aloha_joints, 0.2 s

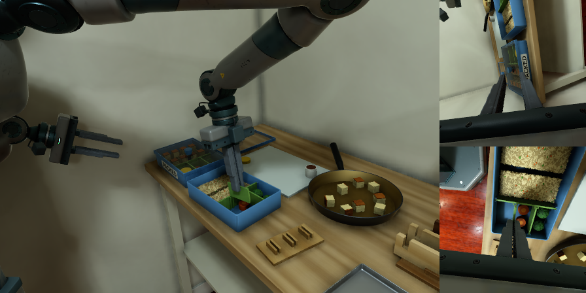R joints 49 90 -95 133 -123 68 11, 246 -494 92, -13 -11 -99, 66 -75 0, 3. L joints -7 8 -42 130 21 -59 74, 375 -139 157, 42 -79 -45, -25 37 -89, 30. Torso joints 867. Base. Camera -441 -532 512, 91 10 -41, 7 -99 -9
[-0.122, 0.148, -0.740, 2.277, 0.362, -1.021, 1.293, 0.23, 0.856, 1.579, -1.654, 2.327, -2.142, 1.186, 0.183, 0.02, 0.867, 0.000, 0.000, 0.000]

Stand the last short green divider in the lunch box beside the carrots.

[-0.122, 0.148, -0.740, 2.277, 0.362, -1.021, 1.293, 0.23, 0.831, 1.549, -1.671, 2.295, -2.175, 1.161, 0.202, 0.00, 0.867, 0.000, 0.000, 0.000]
